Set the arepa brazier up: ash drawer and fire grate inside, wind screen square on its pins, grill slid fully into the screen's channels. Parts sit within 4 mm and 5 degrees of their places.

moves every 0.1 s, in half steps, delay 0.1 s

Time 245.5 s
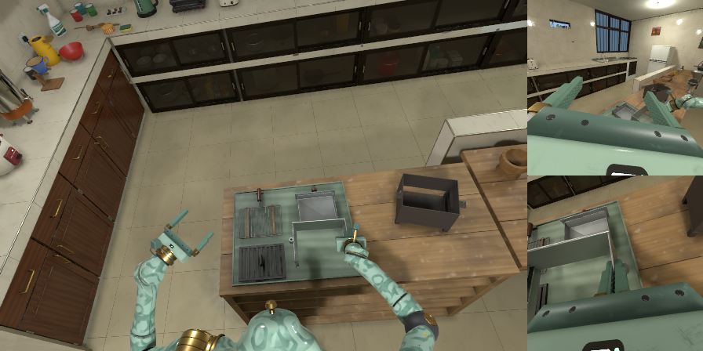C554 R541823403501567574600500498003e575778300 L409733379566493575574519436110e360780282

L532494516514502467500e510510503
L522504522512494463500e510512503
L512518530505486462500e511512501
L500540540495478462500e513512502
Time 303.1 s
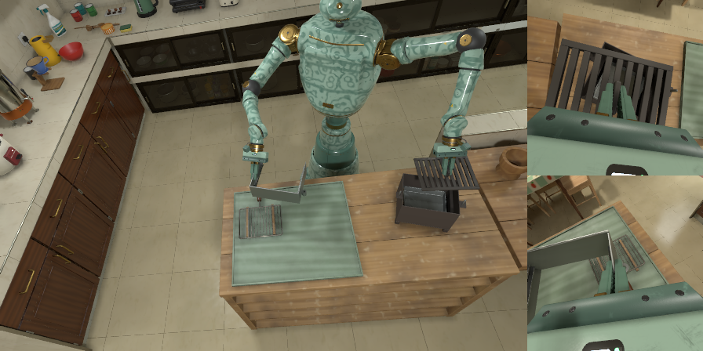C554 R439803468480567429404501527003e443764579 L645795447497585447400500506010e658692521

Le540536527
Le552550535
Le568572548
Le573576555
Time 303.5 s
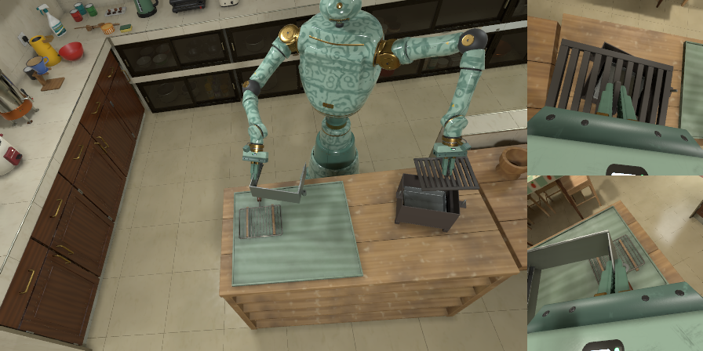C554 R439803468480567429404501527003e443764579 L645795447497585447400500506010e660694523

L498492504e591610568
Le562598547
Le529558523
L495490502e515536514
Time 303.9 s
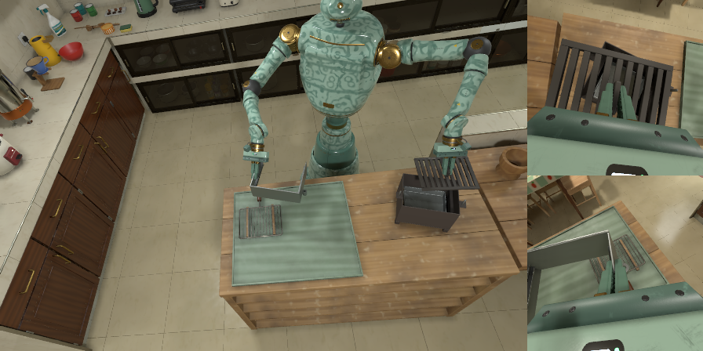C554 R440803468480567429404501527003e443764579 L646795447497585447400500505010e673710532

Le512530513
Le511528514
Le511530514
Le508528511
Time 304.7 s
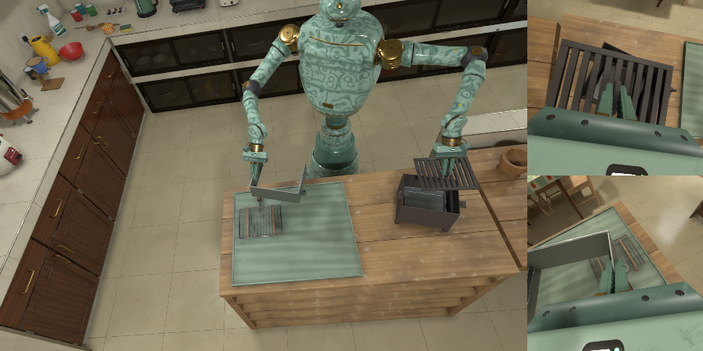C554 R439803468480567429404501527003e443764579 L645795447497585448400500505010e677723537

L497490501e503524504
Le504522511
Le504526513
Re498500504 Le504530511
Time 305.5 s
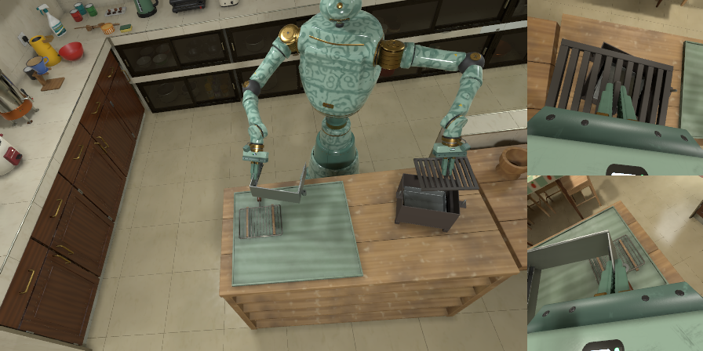C554 R439803468480567429404501527003e443764579 L645795447497585447400500506010e678732539

hold
L487498494494504499500
L474508480487510500500
L459518466482516500500
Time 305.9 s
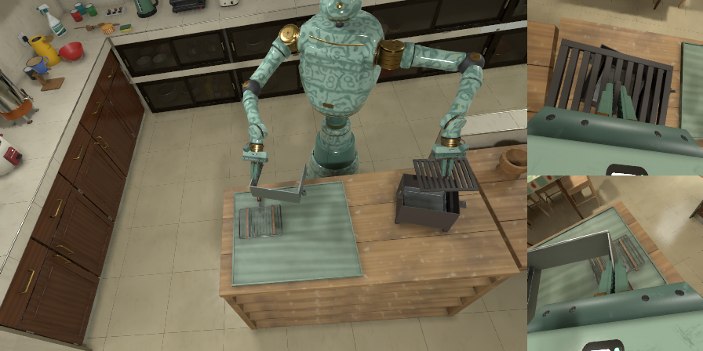C554 R439803468480567429404501527003e443764579 L643796445496583445400501508010e678732539

L452522458479520501500
L450522461479520501500
L456520467480518499500
L467510477485514499500
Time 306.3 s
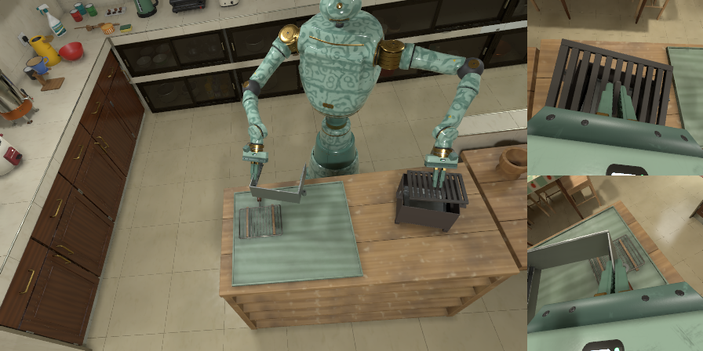C554 R439803468480567429404501527003e443764579 L634803436487574434402503522010e675732531

L478504487489510499500
L487498496
hold
hold
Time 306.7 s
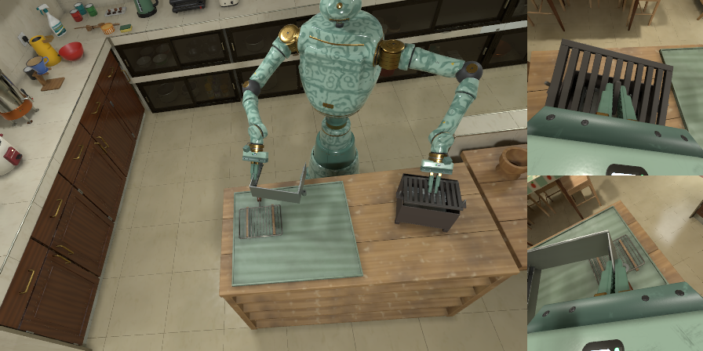C554 R439803468480567429404501527003e443764579 L630805432484570430404505527010e672732526

hold
L478488504500502500500
L450486506503504499500
L419480506504508500500
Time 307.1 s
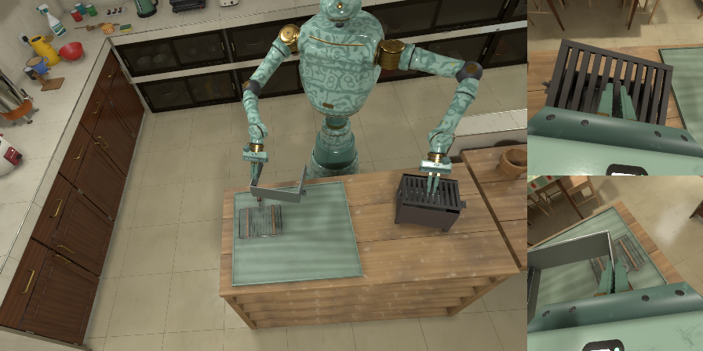C554 R439803468480567429404501527003e443764579 L627804432484571431404505528010e671732525

L401478506507510499500
L392478506507510499500e461488444
L392478506507508499500
L392474506507508499500
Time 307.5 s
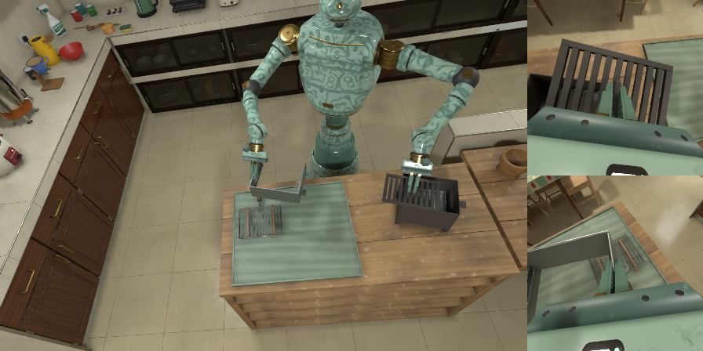C554 R439803468480567429404501528003e443764579 L606802433481575437406504534010e665731516

L393478509507510499500
L394476507507510499500
L394476507507510499500
L393476504507510499500
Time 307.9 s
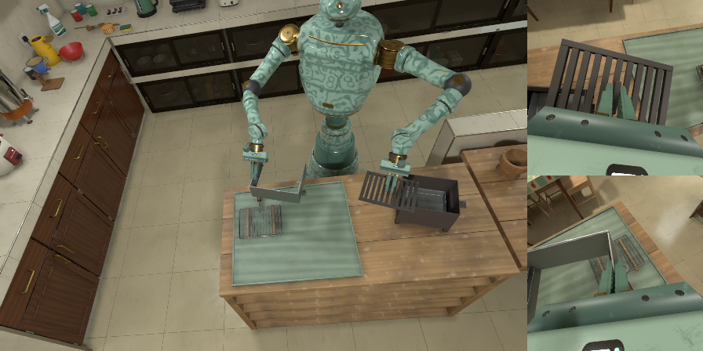C554 R439803468480567429404501528003e443764579 L582799434478579443408502540010e652728504

L394476505507508499500e419480452
L402476507507508499500
L419480506505508498500
L439482505504506500500
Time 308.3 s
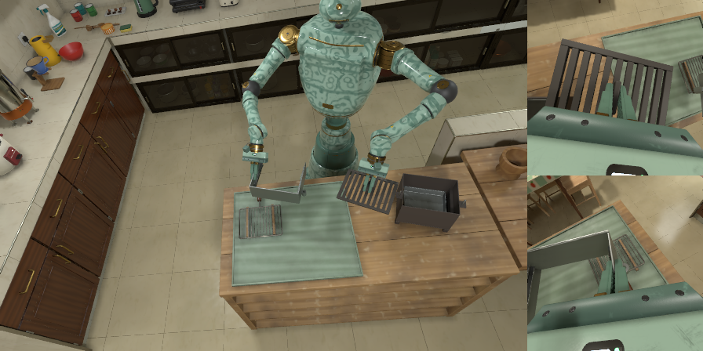C554 R439803468480567429404501527003e443765579 L560796434475583450411501545010e636725494

L462486505
L482488504
hold
hold
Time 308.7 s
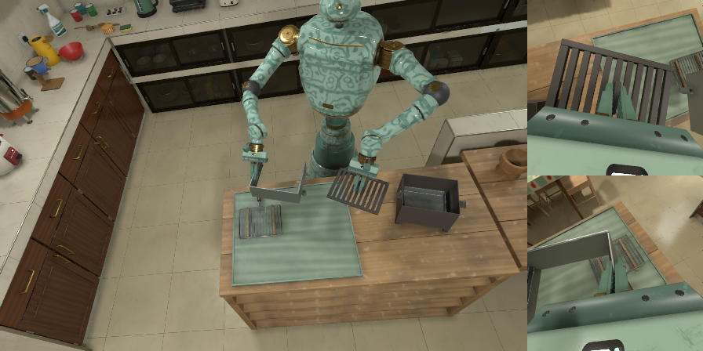C554 R439803468480567429404501527003e443765579 L552795434475584452412500547010e628724491

hold
hold
L502490505500500500500
hold
L503492504
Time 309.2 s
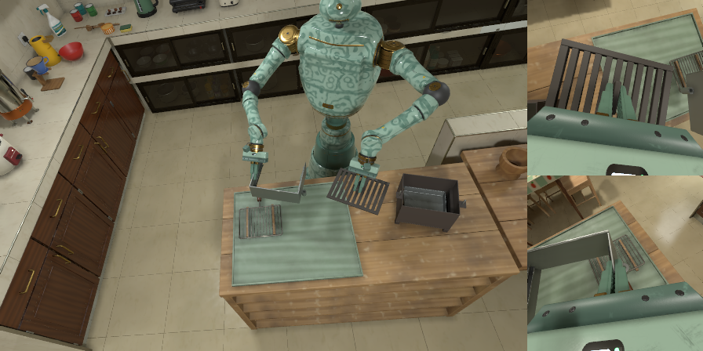C554 R439803468480567429404501527003e443765579 L552795435475584452412500547010e628724491

L503492504
hold
hold
B499502502
B497508509
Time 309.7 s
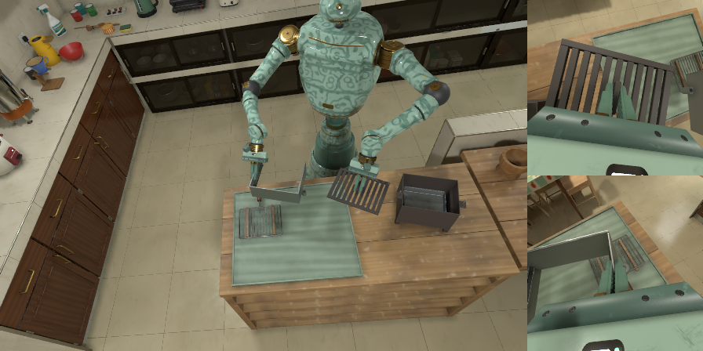C554 R439803468480567429404501527003e443765579 L553795434475584452412500547010e628724491

B493517518
B489526527
B486533534
B484537539
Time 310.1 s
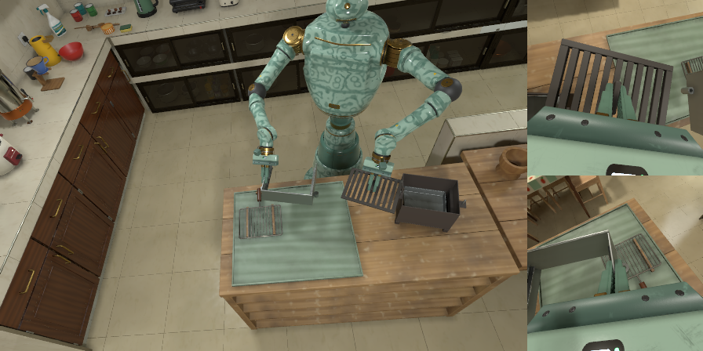C554 R456804460485567428402501521003e451765573 L572795434478584451409500541010e640724494

B484539541
B484540541
B484537538
L500492504500500500500 B486533534
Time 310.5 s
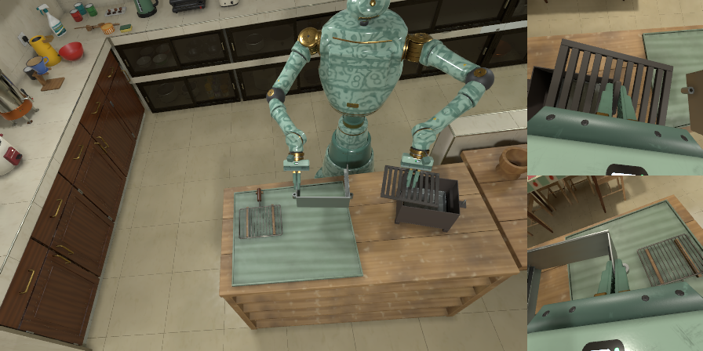C554 R493803448493567426400501510003e473765559 L611795436484584448405500530010e670724504

L499490506 B489526528
B493518519
B496509509
hold
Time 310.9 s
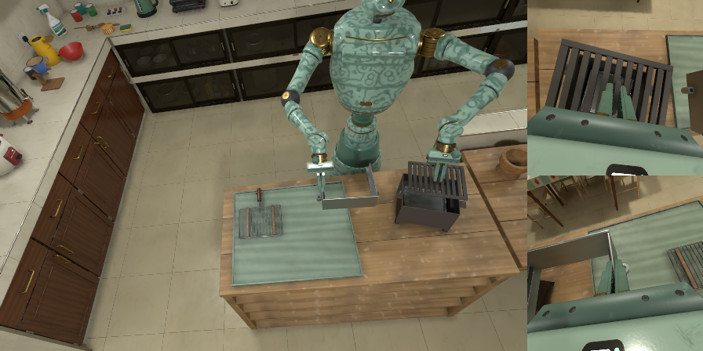C554 R516803443499567426400500502003e490765552 L634795440487584447403500523010e691724513

hold
hold
hold
hold
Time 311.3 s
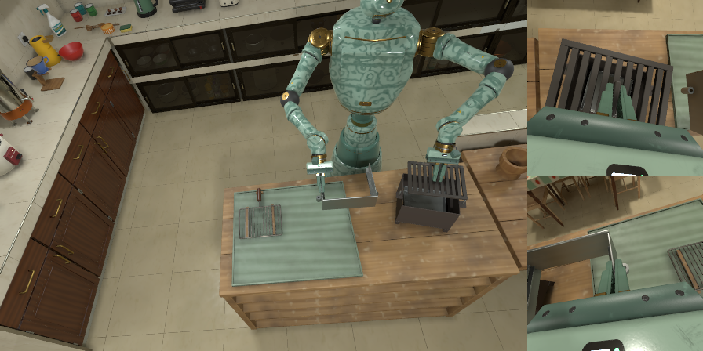C554 R515803443499567426400501502003e491765552 L633795440488584447403500523010e692724514

hold
hold
L500504500491502500500
L501518494482504500500
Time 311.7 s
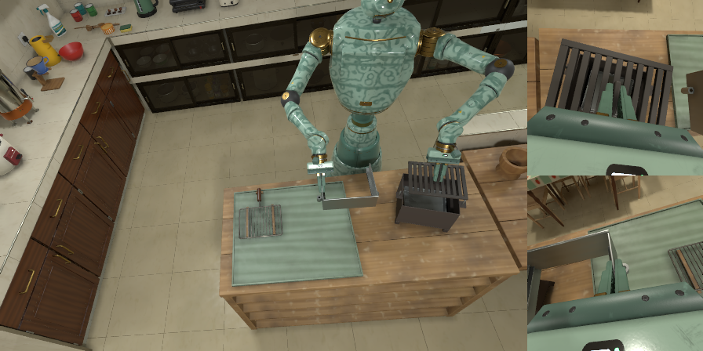C554 R515803443499567426400501502003e491765552 L634795439488584447403500523010e692724514

L503530490477506502500
L500528487475508501500
L500524491478508500500
L499514497484504501500
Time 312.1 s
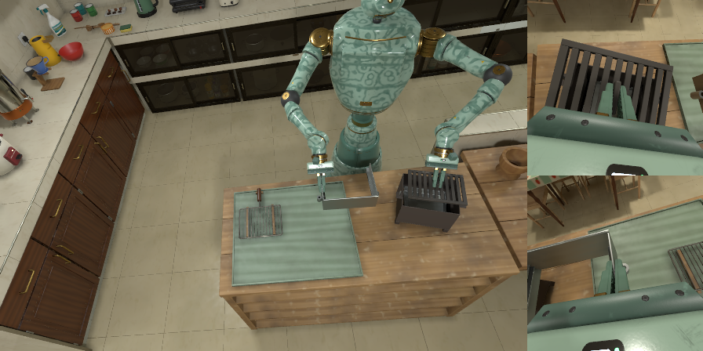C554 R515803443499567426400501502003e491765552 L634802436484573434404504527010e693730514

L501502503
hold
hold
R500496504
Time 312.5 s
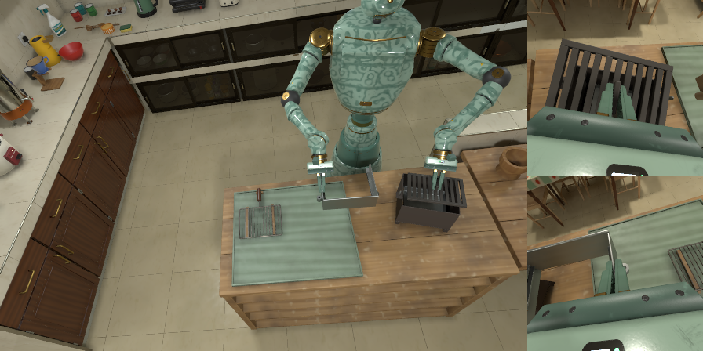C554 R515803443499567426400501502003e491765552 L634804435483570431404505528010e694734515

L501492507
L501488516496498500500
L499488524493496501500
L498502521495498502500
L499516511
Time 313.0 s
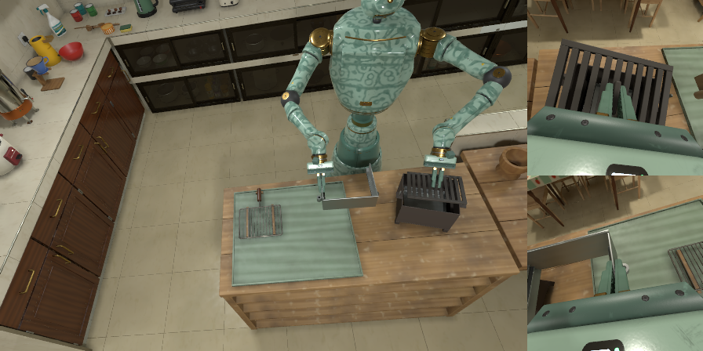C554 R515803443499567426400501502003e491765552 L634804438485568429404505526010e695734516

L500524504
L498522504
L492512507
L488504510
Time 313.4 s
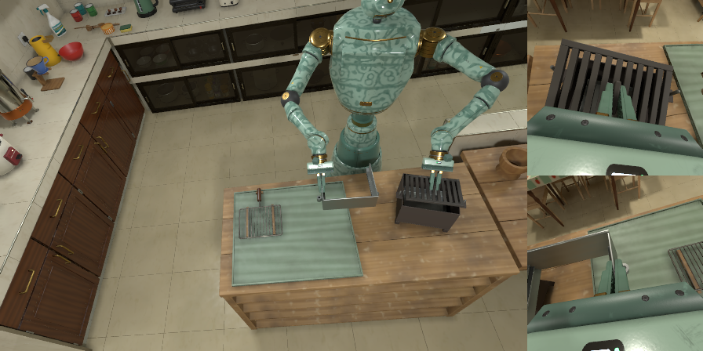C554 R515803443499567426400501502003e491765552 L634810438484568429404505526010e694738516

L491504509
L499512506
L503522508500500504500
L504530509502500505500
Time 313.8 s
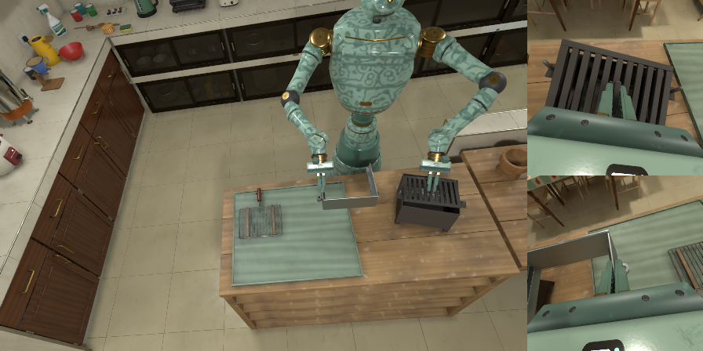C554 R515803443499567426400501502003e491765552 L632814439484568429404505526010e693740515

L505534507504502506500
L504534504504502504500
L504538502514500498500
L500540500523500494500
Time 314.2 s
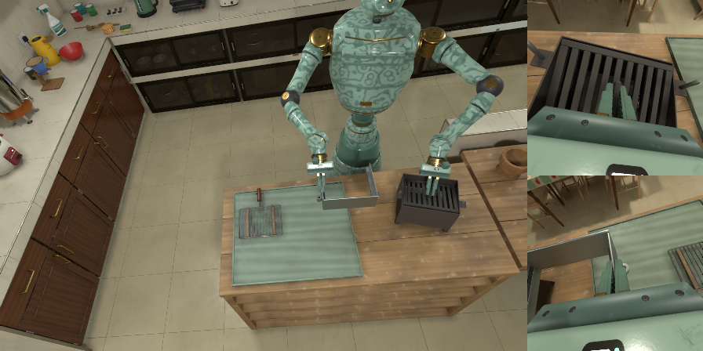C554 R515803443499567426400501502003e491765552 L633823439480570432404499527010e692744515

L498534499527500491500
L500524500522500491500
L500514500514500494500
L502506501505500498500e489510495
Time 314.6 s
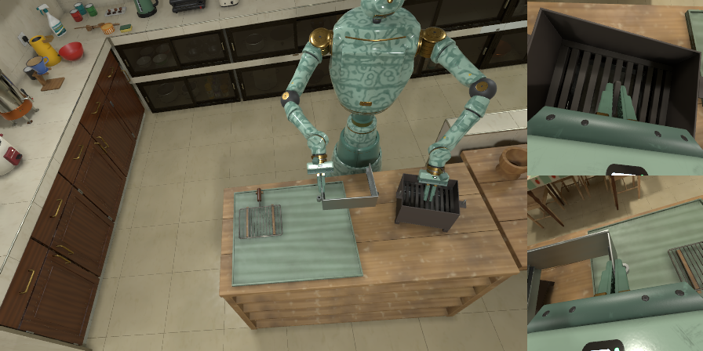C554 R515803443499567426400501502003e491765552 L633831438485583446404500527010e682742510

L503500504
hold
hold
hold
L501502503500500500530
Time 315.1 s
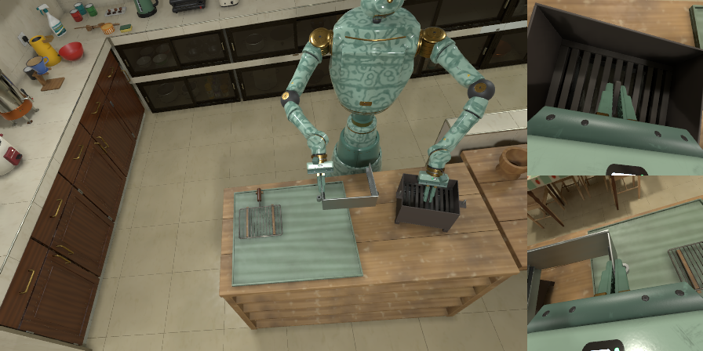C554 R515803443499567426400501502003e491765552 L633832438485584447404500527010e681743509

hold
hold
hold
R489490504499504497500 L500492504
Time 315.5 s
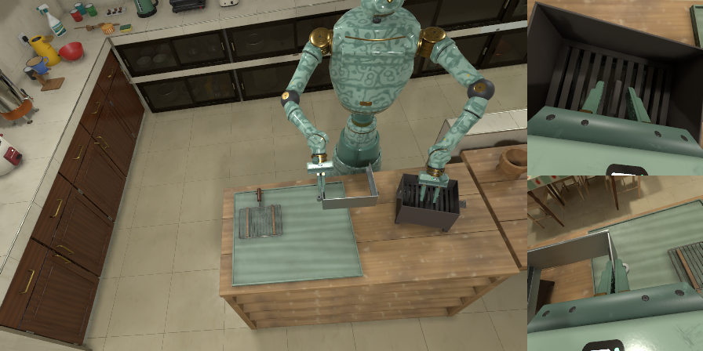C554 R515803443499567426400501502003e491765552 L633833438485584447404500527040e681743509

R470478510499514497500 L502478510
R450464515499522497500 L504458518
R431456521500530496500 L507440526
R419450522500534496500 L505438530497494501505
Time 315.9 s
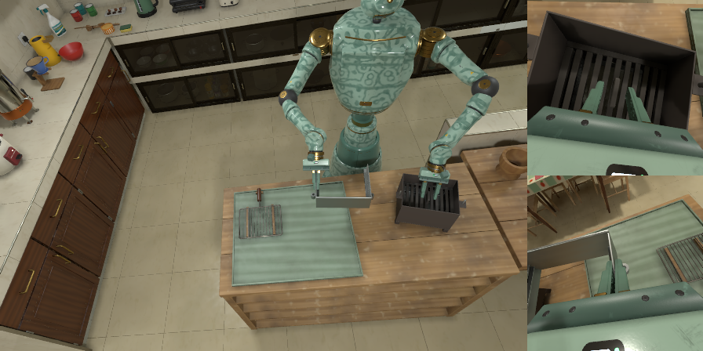C554 R507799445490567427401501514003e488764553 L634827440485584447404500527040e684740510

R417448523499536497500 L499444524491484500500
R419448524499534497500 L494452517484476501500
R426452523499532497500 L492456512479474501500
R437458518499528497500 L492460512479472501500
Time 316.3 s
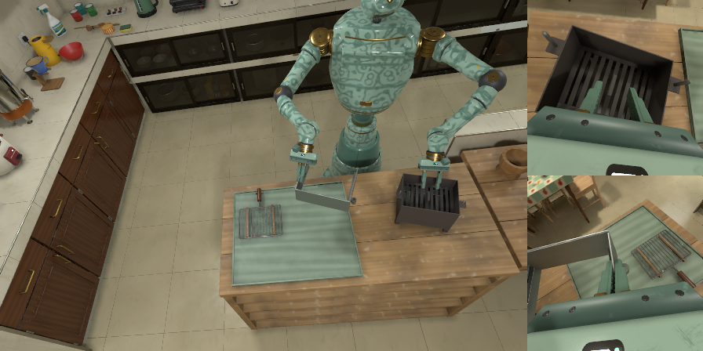C554 R490788450471567432408501540003e483760556 L633815445492579439401501514045e690736513

R457470514499520497500 L491460513481472502500
R476482508499510497500 L491462513481474502500
R491490504 L492464512482476500500
L494470508484480501500
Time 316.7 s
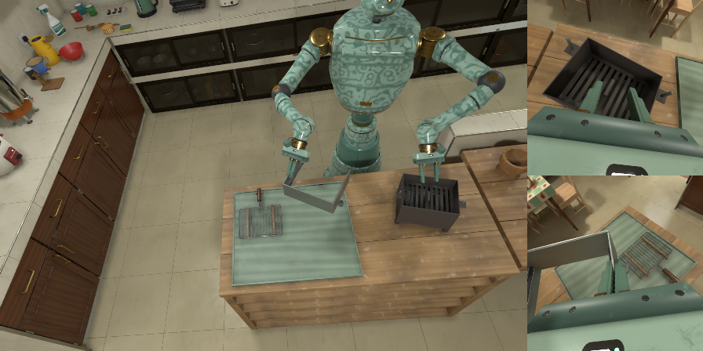C554 R481783453463568437414501551003e481758556 L632807448504569428400501495045e690737513

R502496501496500498500 L496480507488486501500
L499488506496492500500
L501494503498496499500
hold
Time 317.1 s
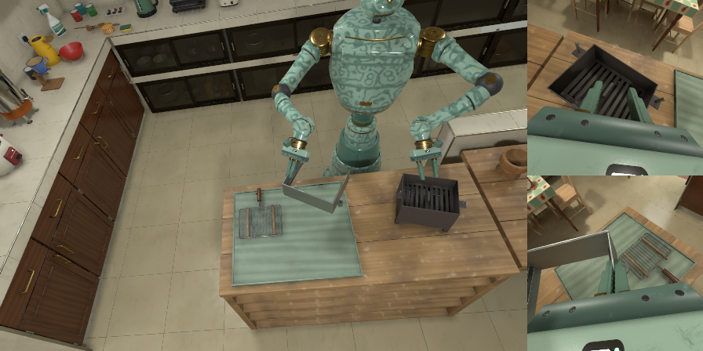C554 R481783453463567436414501551003e481758556 L631803449511565424401500485045e687738511

R501496503496500498500
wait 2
R502496501
hold
L502500501
hold
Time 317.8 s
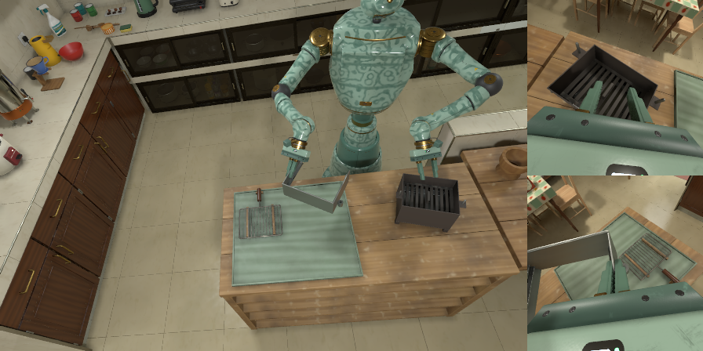C554 R481783453463567436414501551003e481758556 L631803448511564424401500485045e687738511

L502500501
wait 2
B500500501
B498500506
B495501516
B492501528
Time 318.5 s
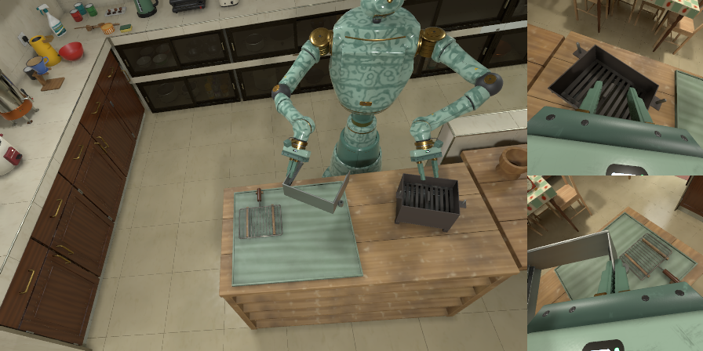C554 R482783452463567436414501550003e481758556 L632804449512565425401500485045e688738512

B489501539
B485502549
B482502558
B480502565
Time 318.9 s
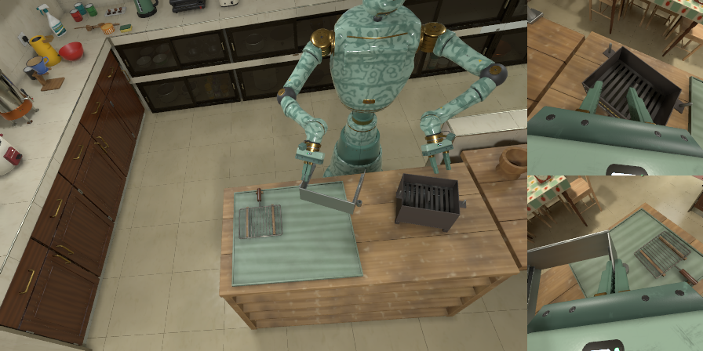C554 R501783445470567432409501541003e488758548 L650804458520565426404500474045e699738528

B479502571
B478502575
B476501579
B476501580
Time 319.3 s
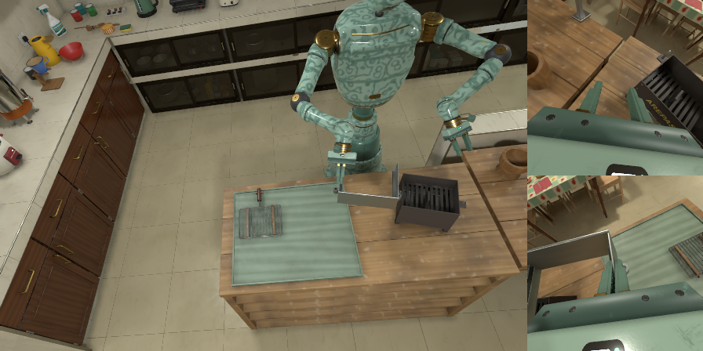C554 R538783438485567427402501521003e504758536 L681804482535564432411500454045e714738560

B477502578
B477502575
B479502570
B481502564
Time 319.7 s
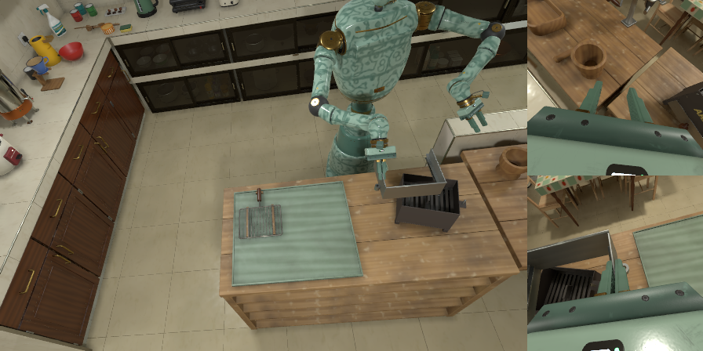C554 R580783440502567426400501498003e525758527 L709804516550564442424500435045e723738599

B483502556
B486501547
B489501538
B492501526
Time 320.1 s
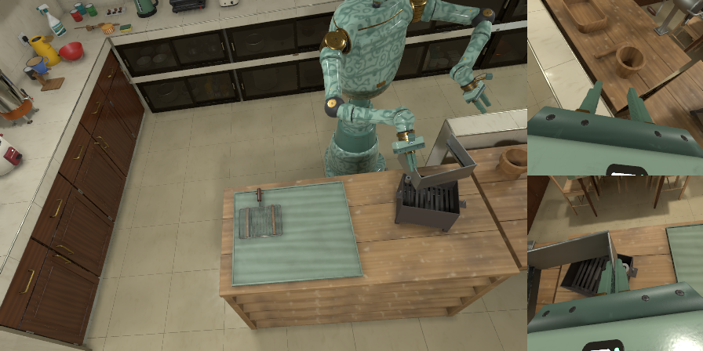C554 R611783447515567427402501480003e541758524 L725804544559564451436500423045e724738629

B495501515
hold
hold
hold
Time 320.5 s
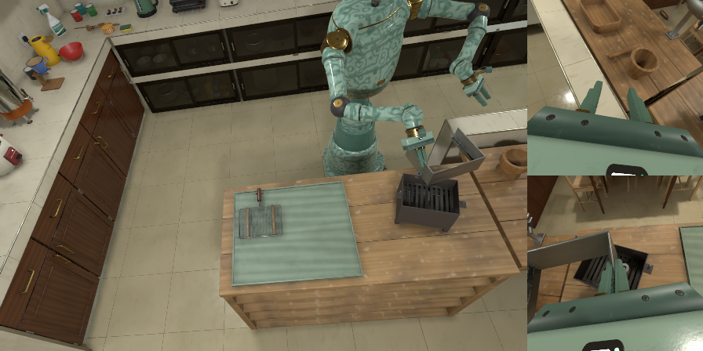C554 R620783451519567428403501475003e546758523 L728804554562564455441500420045e723738638

hold
hold
R490500497499510497500
R479506487499520497500
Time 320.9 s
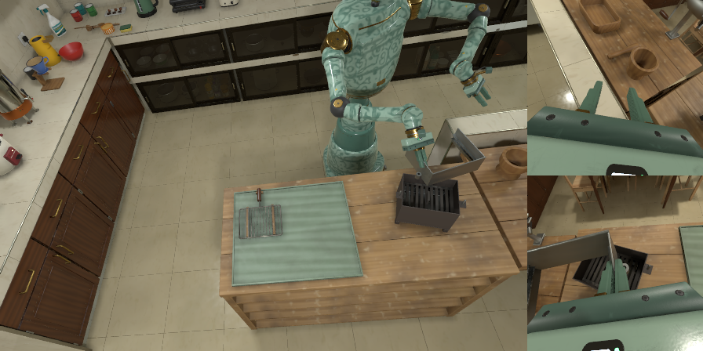C554 R619783450519567428403501475003e546758523 L728804553562564455441500420045e723738637

R471512481501528498500
R466514478502532496500
R463514479500534496500
R463514479499534497500
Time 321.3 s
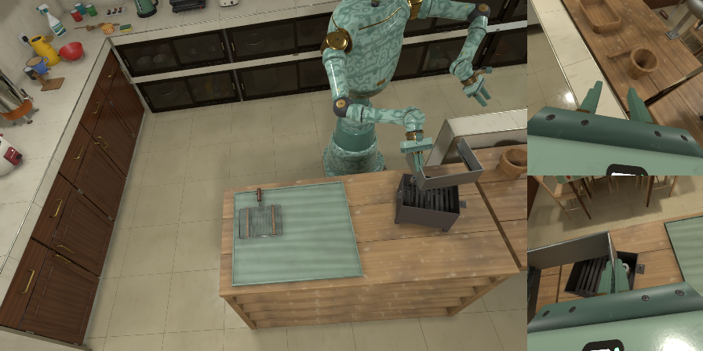C554 R613786446504567426400501495003e550759524 L728804553562564455441500420045e723738637

R465514480501534498500
R469512482499530497500
R477508488499522497500
R484504492499514497500
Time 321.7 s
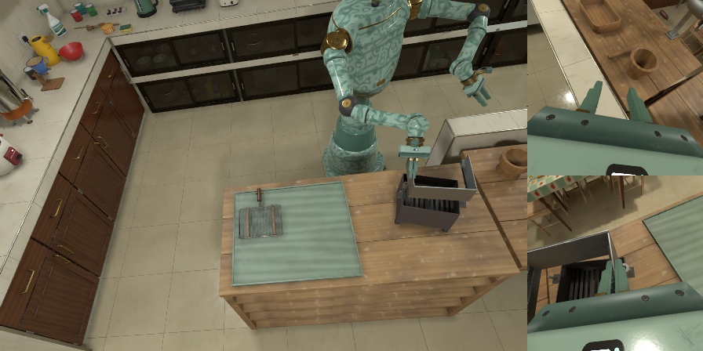C554 R606790442485567427402500521003e556759524 L728804553562564455441500420045e723738637

R493498496499508497500
hold
R501496503
hold
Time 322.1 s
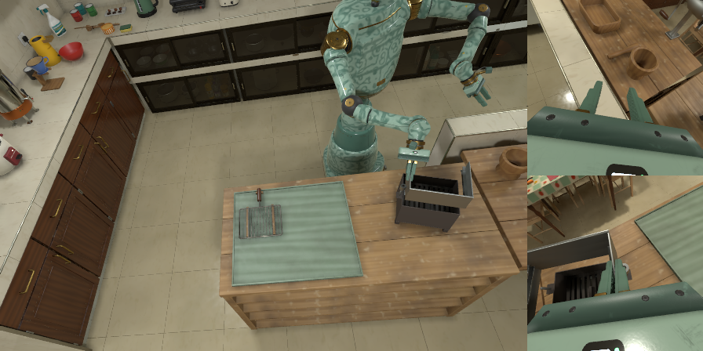C554 R604791440479567429404500528003e559759524 L728804553562564455441500420045e723738637

R499496502497500496500
R498496504496500496500
R497498505496502494500
R497506505
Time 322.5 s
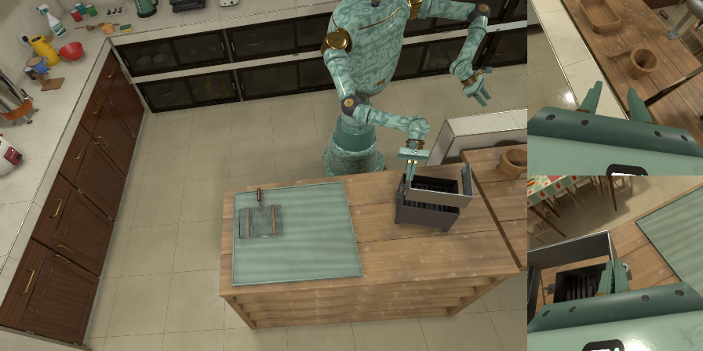C554 R604791441480567428404501528003e558759524 L728804553562564455441500420045e723738637

R498516504
R499520502
R502516501
R501514503
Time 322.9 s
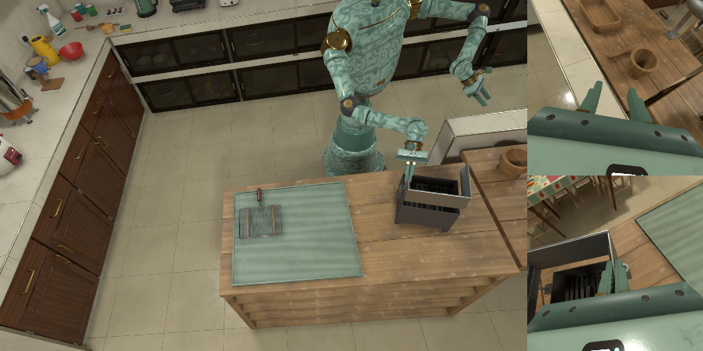C554 R603794441480567428404502529003e557760525 L728804553562564455441500420045e723738637

R501514503
R499516502
R499518502
R501520503
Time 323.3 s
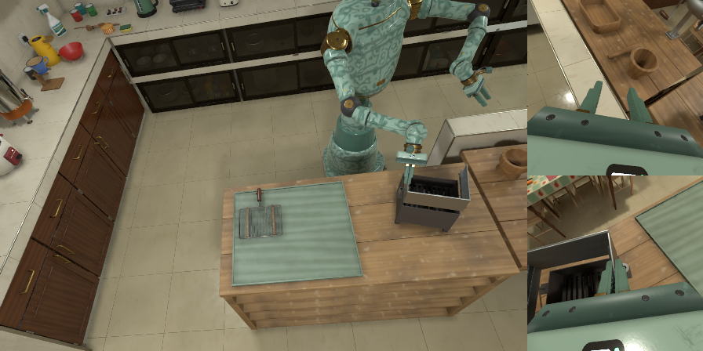C554 R603798441480567428404502529003e558762526 L728804553562564455441500420045e723738637

R501518503
R501518503
R499514502
R499508502
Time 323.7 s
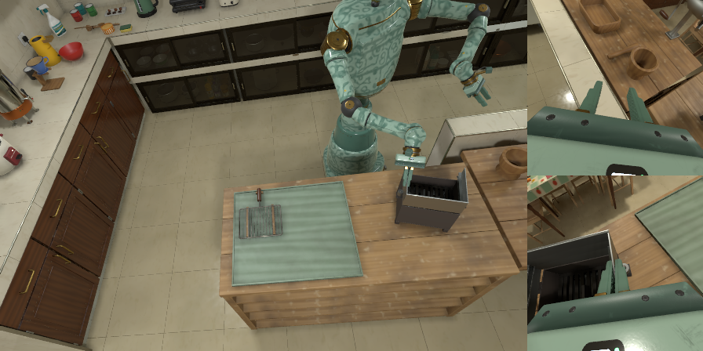C554 R603803441480567428404502529003e558763526 L728804553562564455441500420045e723738637

hold
hold
hold
R500504500500500500532
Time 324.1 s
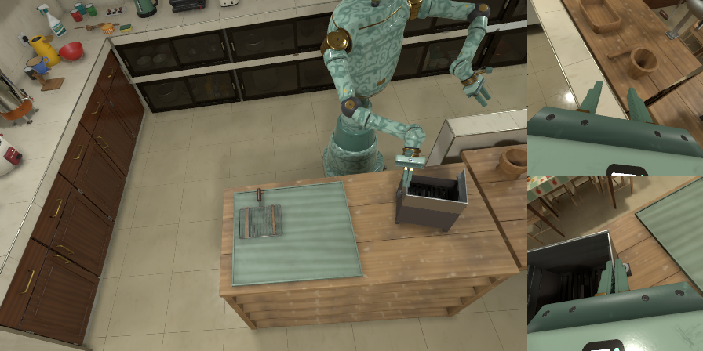C554 R603804441480566428404502529003e559763527 L728804553562564455441500420045e723738637

hold
hold
hold
R501492507
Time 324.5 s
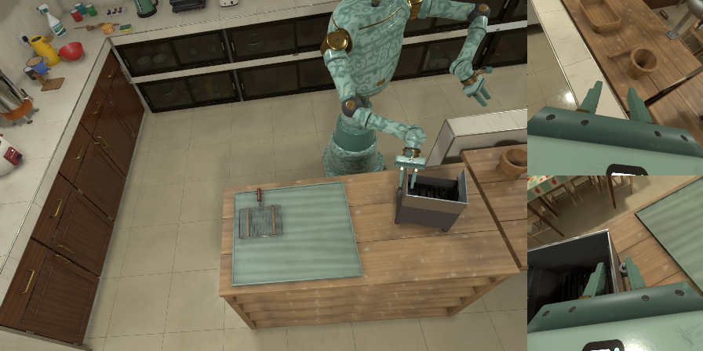C554 R603804441479567428404502529035e559763527 L728804553562564455441500420045e723738637

R504478515
R507462526
R509444536
R506436528498492499500
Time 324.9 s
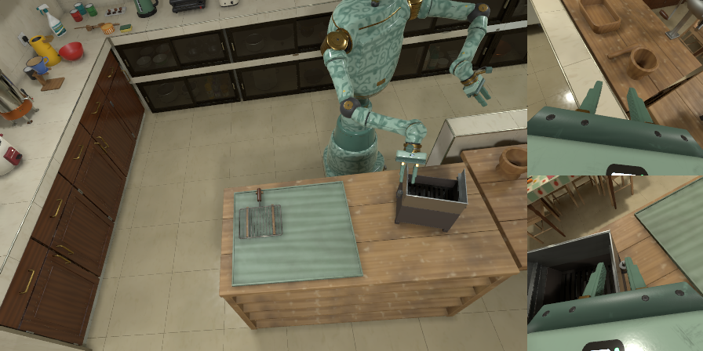C554 R604799445480566428404502529035e557764527 L728804553562564455441500420045e723738637

R498434504497478501500
R490436484498470504500
R488438474498466504500
R492442476497466501500
